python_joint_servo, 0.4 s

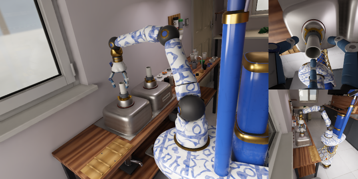R joints -116 -31 -125 83 -25 79 142, 492 -220 262, 1 1 -100, -87 -49 -1, 79, tips 0 -47 146, 41 24 146, -41 24 146. Torso joints 469. Base. Camera -7 677 688, 39 -82 -42, -92 -36 -14
arm.servo_j([-2.026, -0.545, -2.185, 1.443, -0.434, 1.376, 2.482])
arm.gripper.move(0.079)
arm.move_thumb(0.000, -0.047, 0.146)
arm.move_index(0.041, 0.024, 0.146)
arm.move_middle(-0.041, 0.024, 0.146)
torso.move(0.469)
base.move(0.000, 0.000, 0.000)

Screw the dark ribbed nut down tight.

arm.servo_j([-1.940, -0.387, -2.105, 1.443, -0.415, 1.374, 2.416])
arm.gripper.move(0.080)
arm.move_thumb(0.000, -0.048, 0.146)
arm.move_middle(-0.042, 0.024, 0.146)
